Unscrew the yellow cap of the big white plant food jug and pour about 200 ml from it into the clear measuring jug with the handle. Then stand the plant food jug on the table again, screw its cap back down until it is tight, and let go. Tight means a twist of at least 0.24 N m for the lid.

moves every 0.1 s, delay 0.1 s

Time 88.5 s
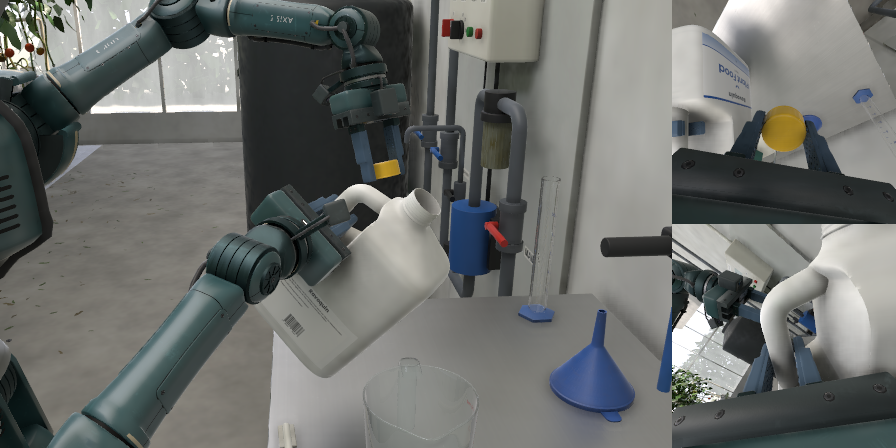C519 R503565452548502588564567463024e435594350 L521563486521595477580497560046e440505529

R484485465509498512500e480488467
R486486465509499512500e478490470
R486487466509500512500e476490472
R487488468509501512500e476490475
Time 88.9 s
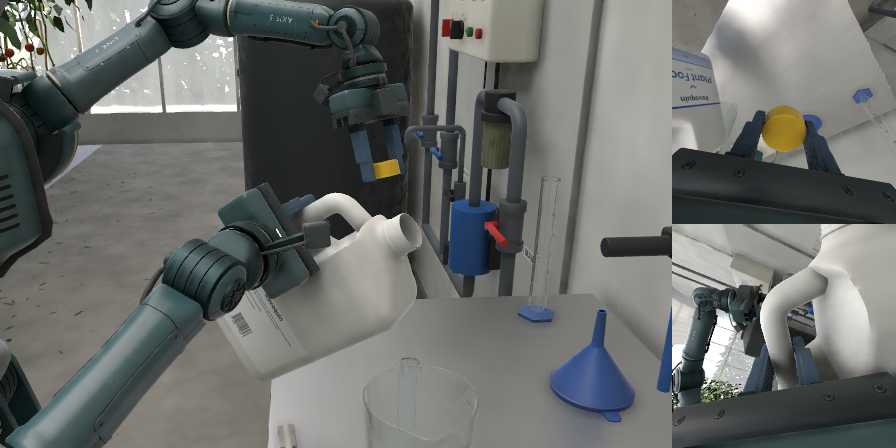C519 R495560437545502589549583473024e426590336 L521563486521595477580497560046e440505529

R489488471509501511500e477492480
R492489476507500509500e481494485
R495490481506501507500e485495489
R497491487505501504500e490498493
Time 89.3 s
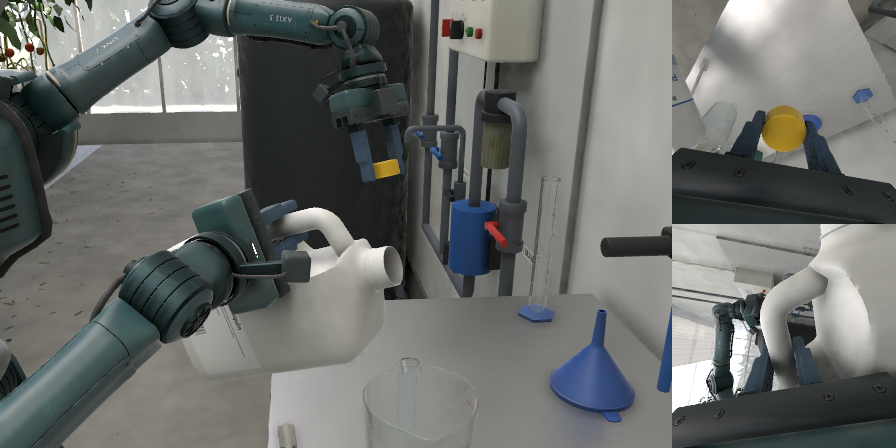C519 R490558425544502590533593482024e416585327 L521562486521595477580497560046e440505529

R498493492504501503500e494499496
R499494496e497498497
R499494499502500501500e500499499 L499499500499500500500
hold
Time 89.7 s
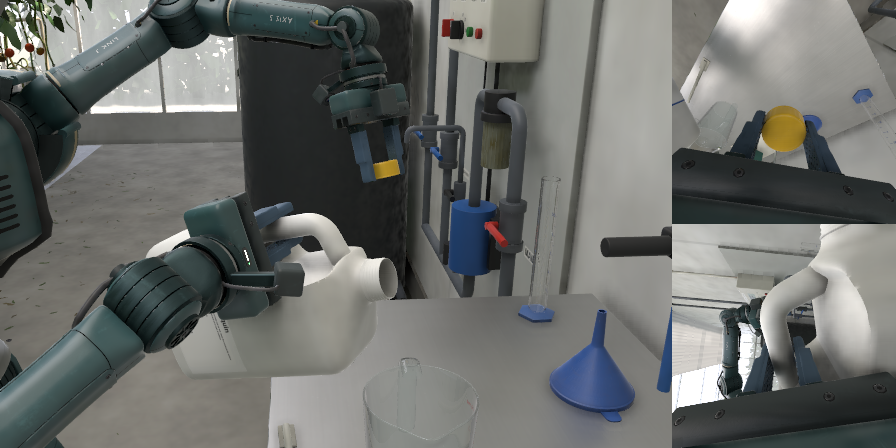C519 R489557421545501589529595485024e413585324 L521563486521595477580497560046e440505529

hold
hold
hold
hold
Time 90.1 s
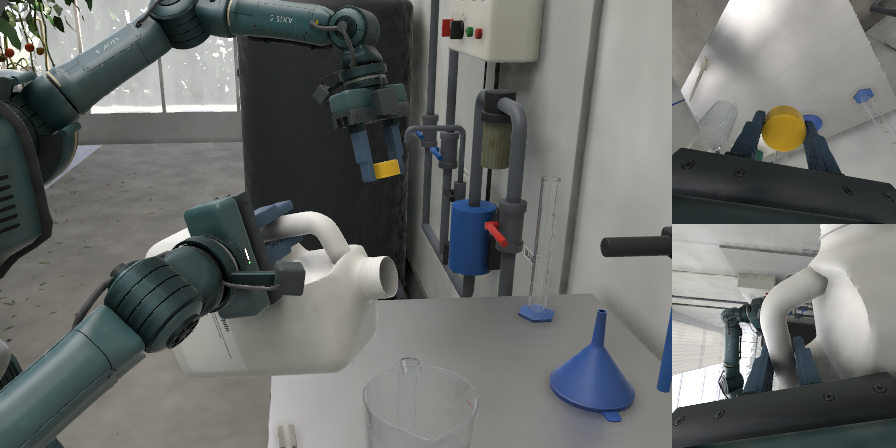C519 R489557421545500589529595485024e413585325 L521563486520595476580498560046e440505529

L498499501
hold
hold
hold
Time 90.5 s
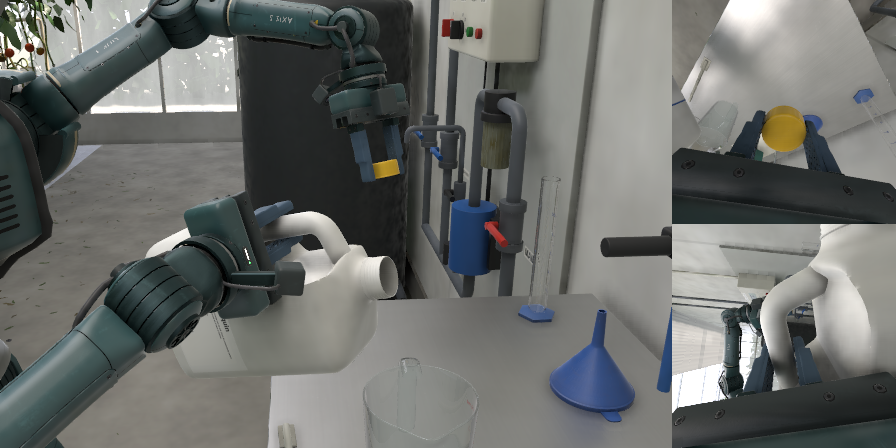C519 R489557421545500589529595485024e413585325 L520563486520595476580498560046e440505529

R502498499503500504500
R505501498504500507500
R506501497505500508500
R505499497505500508500
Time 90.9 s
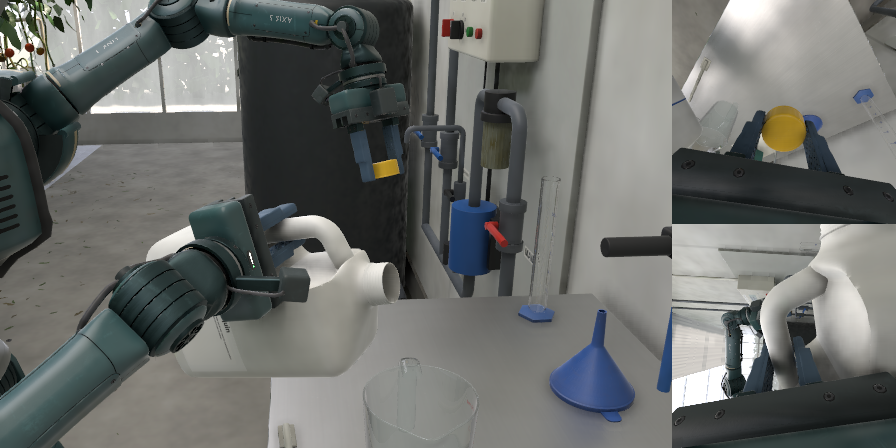C519 R490558421545500589525596487024e413585325 L520563486520595476580498560046e440505529

R503496497504500508500 L498499500
R502495498504500507500
R503495498504501506500
R503496499504501506500
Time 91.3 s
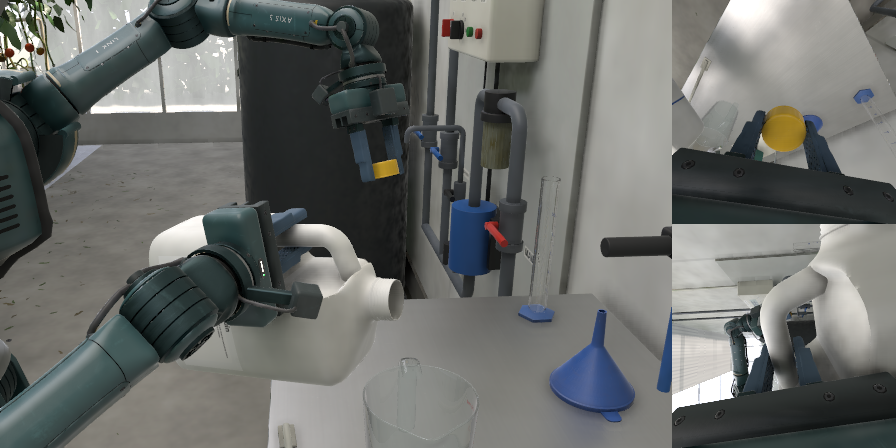C519 R492558419545500589515599492024e414586325 L520563486520595476580498560046e440505529

R502495499504500506500
R501495499503500505500 L499499500
R500495499503500504500
R500496499502500504500
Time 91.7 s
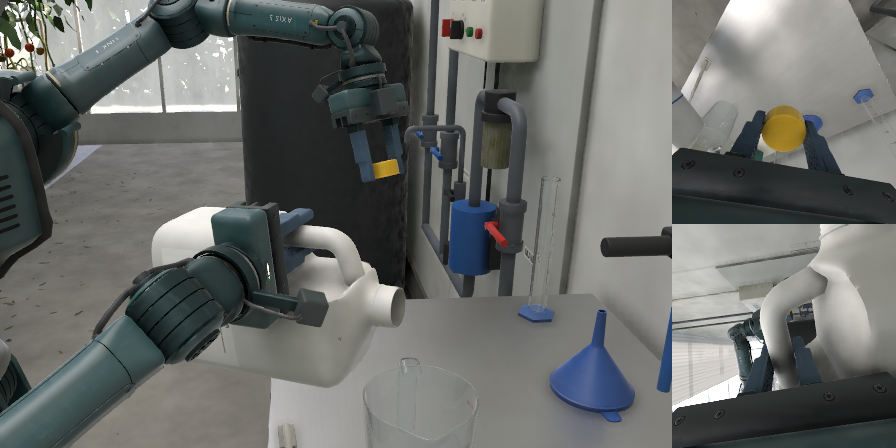C519 R494558419545500589509599495024e415585326 L520563486520595476580498560046e440505529

R500496499502500503500
hold
R499496500
hold
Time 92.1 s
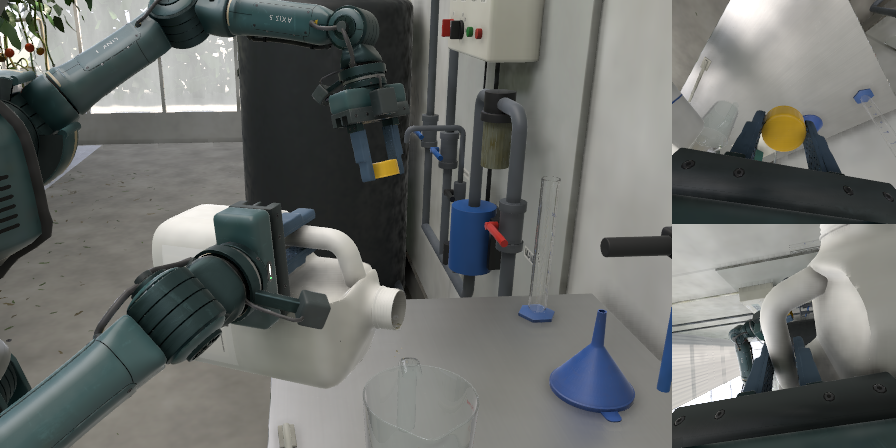C519 R494558419545500589507600496024e415585326 L520563486520595476580498560046e440505529

hold
hold
hold
hold
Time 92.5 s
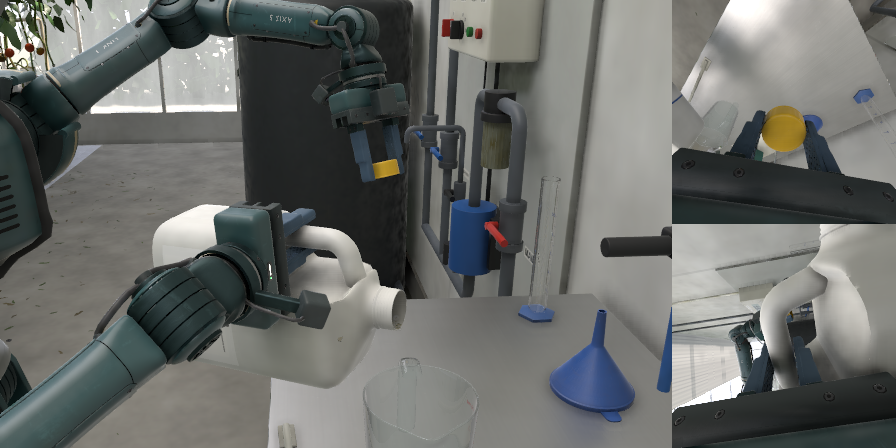C519 R494558419545500589508600496024e415585326 L520563486520595476580498560046e440505529

hold
hold
hold
hold
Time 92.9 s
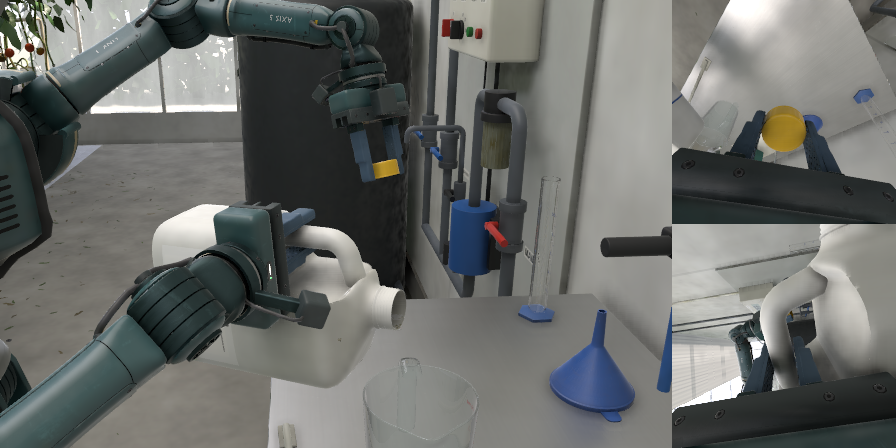C519 R494558419545500589508600496024e415585326 L520563486520595476580498560046e440505529

hold
hold
R500495499503500504500
R502495499504500506500
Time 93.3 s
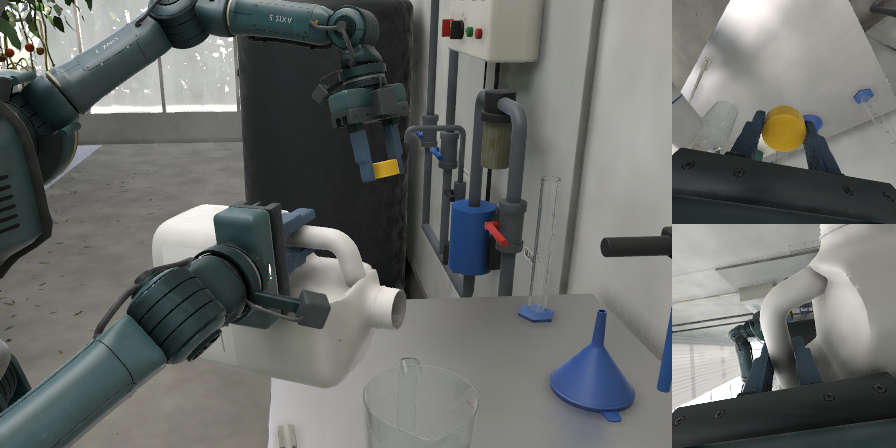C519 R494558419545500589508600496024e415585326 L520563486520595476580498560046e440505529

R502495499503500506500
R501496499503500505500
hold
hold
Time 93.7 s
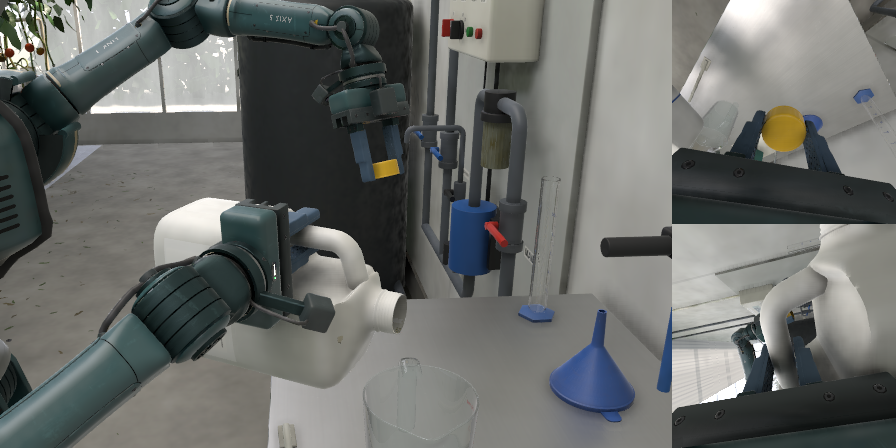C519 R495558418545501589502600498024e415585326 L520563486520595476580498560046e440505529

hold
hold
hold
hold
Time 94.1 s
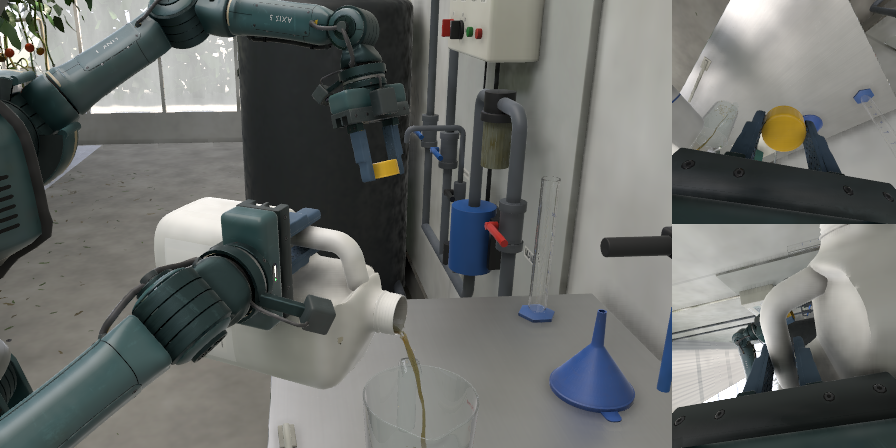C519 R495558418545500589502600499024e415585326 L520563486520595476580498560046e440505529

hold
hold
hold
hold
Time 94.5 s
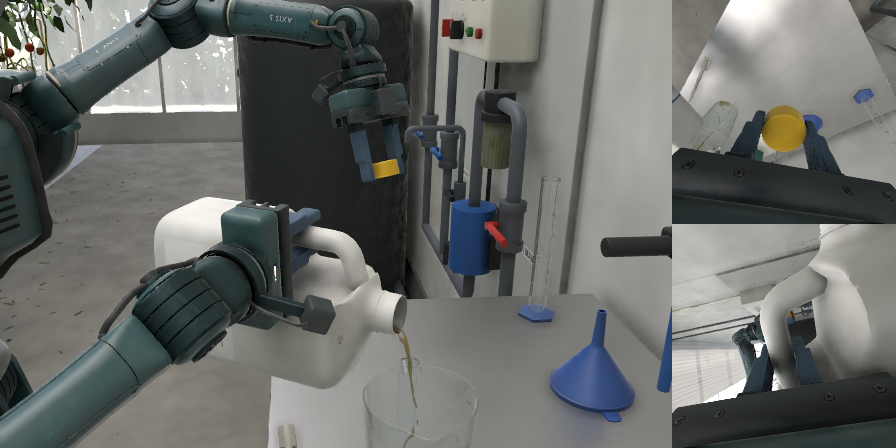C519 R495558418545500589502600499024e415585326 L520563486520595476580498560046e440505529

hold
hold
R499496500502500503500
R500496499503500504500
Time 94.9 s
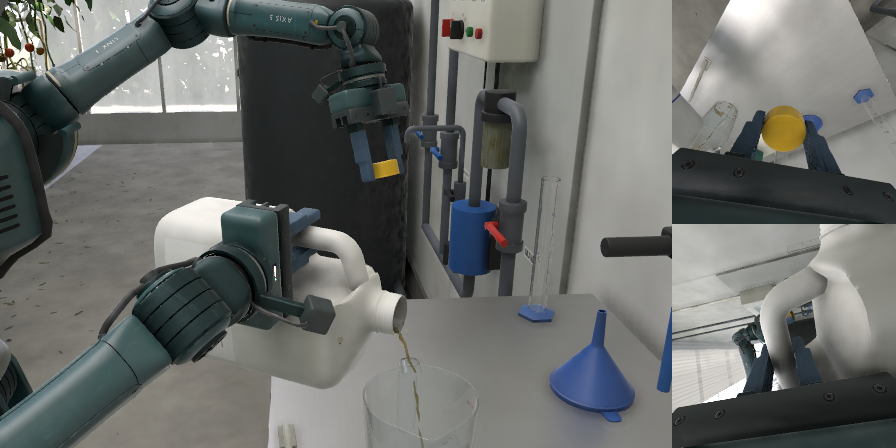C519 R495558418545500589502600499024e415585326 L520563486520595476580498560046e440505529

hold
R500495500502500503500
R500496500
hold
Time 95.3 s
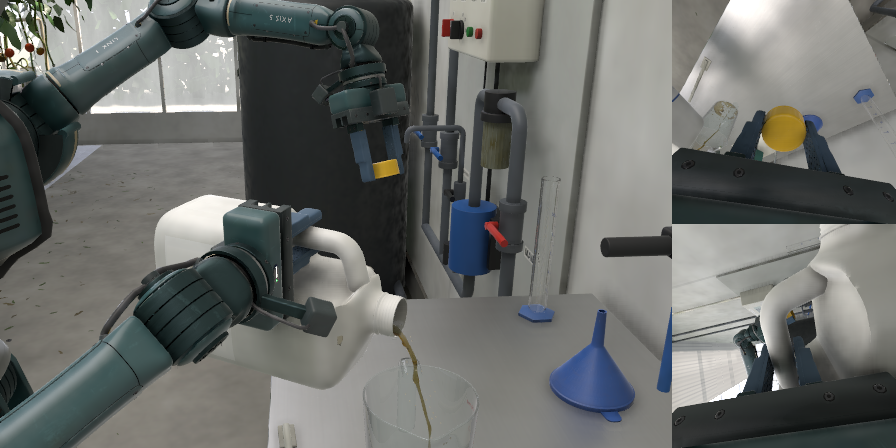C519 R495558418545500589500600500024e416585326 L520563486520595476580498560046e440505529

hold
hold
hold
hold
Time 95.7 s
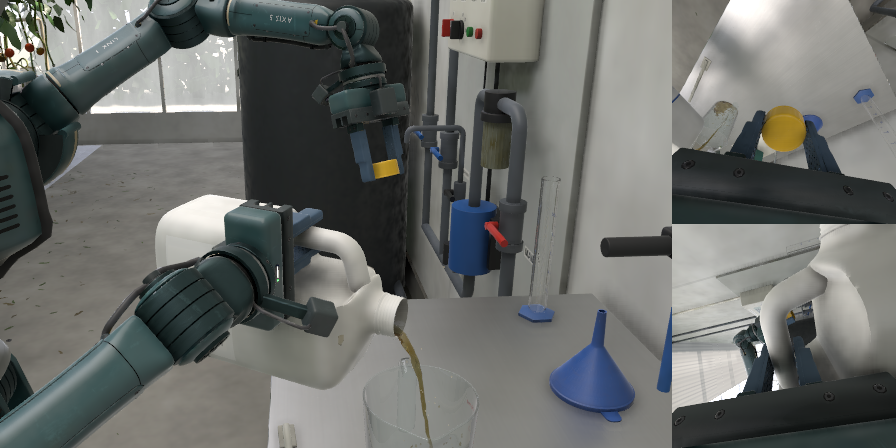C519 R496558418545500589500600500024e416585326 L520563486520595476580498560046e440505529

hold
hold
hold
hold
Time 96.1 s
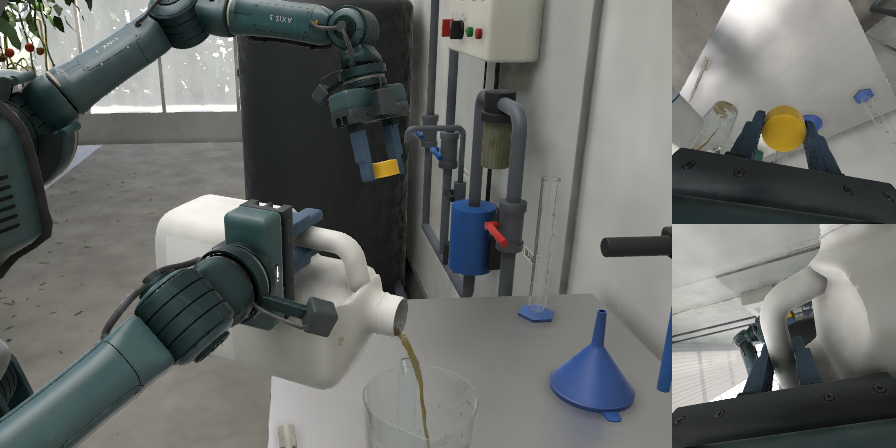C519 R496558418545500589500600500024e416585326 L520563486520595476580498560046e440505529

hold
hold
hold
R499496500502500503500
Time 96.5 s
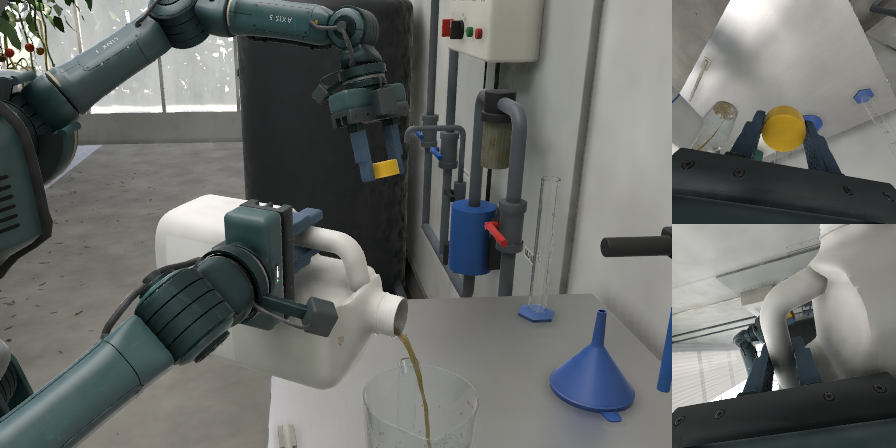C519 R496558418545500589500600500024e416585326 L520563486520595476580498560046e440505529

R500496499503500504500
R500496499503500504500
R500496499
R500496500502500503500
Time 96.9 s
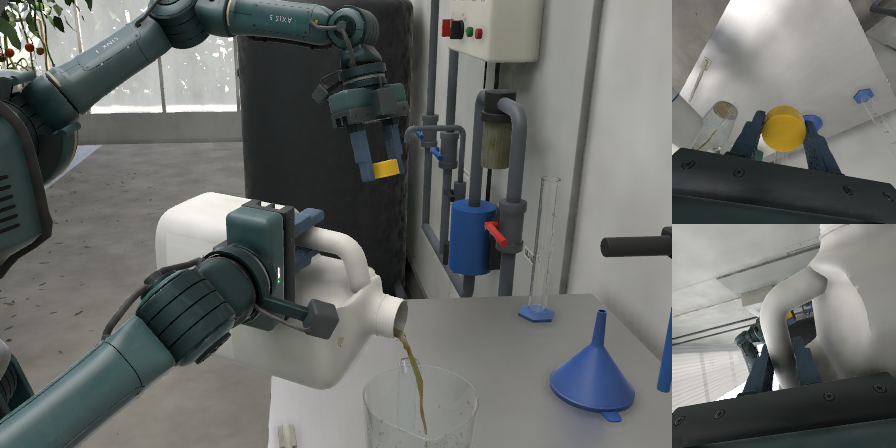C519 R496558418545500589498600501024e416585326 L520563486520595476580498560046e440505529

hold
hold
hold
hold
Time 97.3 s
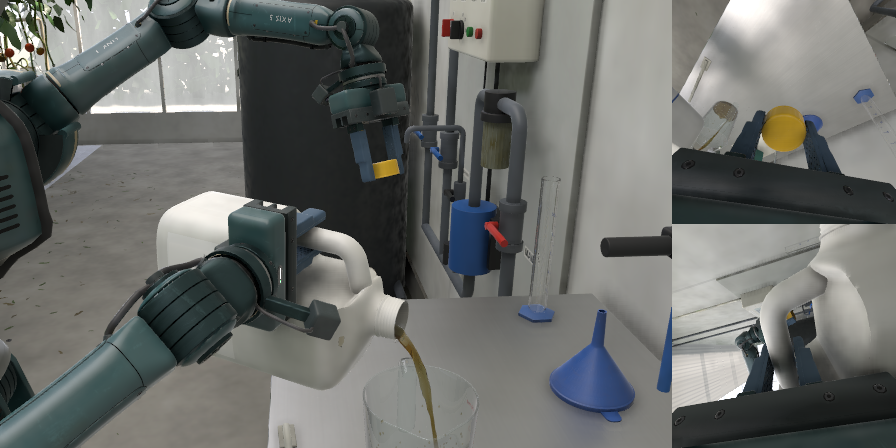C519 R496558417545500589497600501024e416585326 L520563486520595476580498560046e440505529

hold
hold
hold
hold
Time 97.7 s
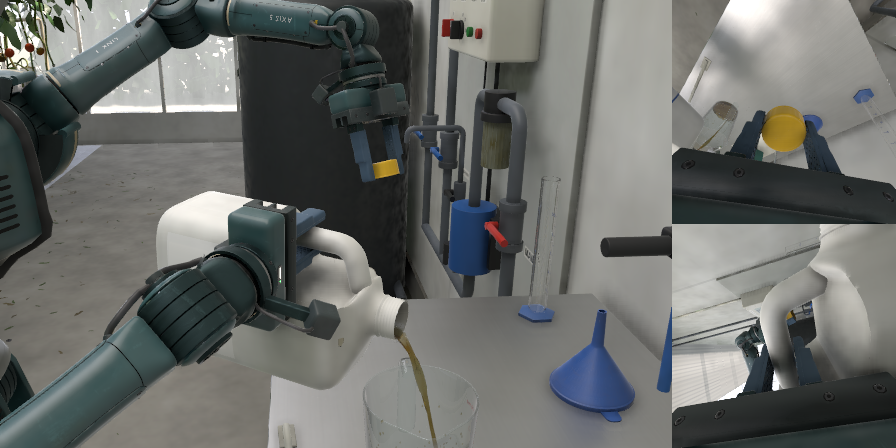C519 R496558418545500589497600501024e416585326 L520563486520595476580498560046e440505529

hold
hold
hold
hold
